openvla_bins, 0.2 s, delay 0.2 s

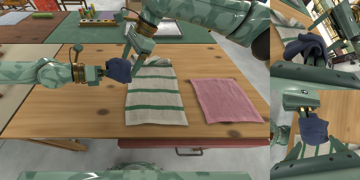R -24 -103 407, -41 64 65, -35 -77 54, 93. L -63 -68 407, 89 -9 44, 45 18 -87, 7. Base. Head 0 54. Camera 1270, 0 -58 -81

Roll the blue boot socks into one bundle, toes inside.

124 133 132 128 129 128 147 128 128 128 128 128 128 14 128 128 128 128 128
